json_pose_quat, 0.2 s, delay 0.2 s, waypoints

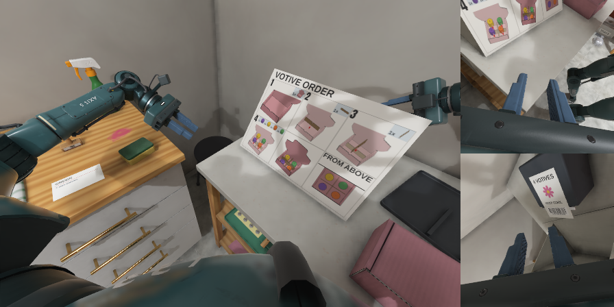R 688 -299 193, 48 60 -64, -66 -23 -71, 32. L 493 254 150, -1 -82 -57, -100 1 1, 30. Base. Head 16 44. Camera 108 22 478, 69 19 -70, 27 -96 0
{"right": {"position": [0.688, -0.299, 0.193], "rotation": [0.420, -0.782, 0.457, -0.060], "gripper": 0.032}, "left": {"position": [0.493, 0.254, 0.150], "rotation": [0.331, 0.627, -0.627, 0.322], "gripper": 0.030}, "base": [0.000, 0.000, 0.000], "head": [0.272, 0.772]}

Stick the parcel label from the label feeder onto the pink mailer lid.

{"right": {"position": [0.676, -0.279, 0.149], "rotation": [0.531, -0.734, 0.413, -0.096]}, "left": {"rotation": [0.330, 0.628, -0.627, 0.322]}, "head": [0.270, 0.773]}
